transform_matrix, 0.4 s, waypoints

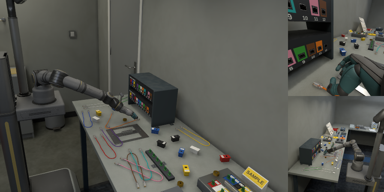R 574 -326 41, 66 18 -73, 26 -97 0, 12, tips 14 22 90, 14 57 91, 5 37 62. Base. Camera 16 -1530 706, 43 83 -36, 90 -44 5
matrix: 0.708 0.262 0.656 0.574 0.189 -0.965 0.181 -0.326 0.680 -0.004 -0.733 0.041; gripper: 0.012; thumb: 0.014 0.022 0.090; index: 0.014 0.057 0.091; middle: 0.005 0.037 0.062
base: 0.000 0.000 0.000

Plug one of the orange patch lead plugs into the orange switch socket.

matrix: 0.718 0.199 0.667 0.605 0.148 -0.980 0.133 -0.300 0.680 0.003 -0.733 0.003
